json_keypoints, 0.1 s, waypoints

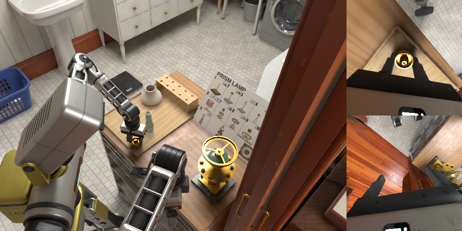R 388 -110 399, 0 0 -100, 0 100 0, 110. L 237 372 31, 0 0 -100, -94 34 0, 44. Base. Camera 378 -453 1151, 3 66 -75, 100 -5 0
{"right": {"points": [388.4, -109.6, 518.6, 388.3, -174.6, 398.6, 388.5, -44.6, 398.7]}, "left": {"points": [237.5, 372.9, 150.8, 207.0, 383.4, 30.9, 267.0, 361.5, 30.8]}, "base": [0.0, 0.0, 0.000]}

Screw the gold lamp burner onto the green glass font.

{"right": {"points": [388.3, -110.4, 518.6, 388.2, -175.3, 398.6, 388.3, -45.3, 398.6]}, "left": {"points": [236.5, 373.8, 151.9, 212.0, 382.3, 32.0, 260.5, 364.6, 31.9]}, "base": [-0.1, 0.0, -0.001]}
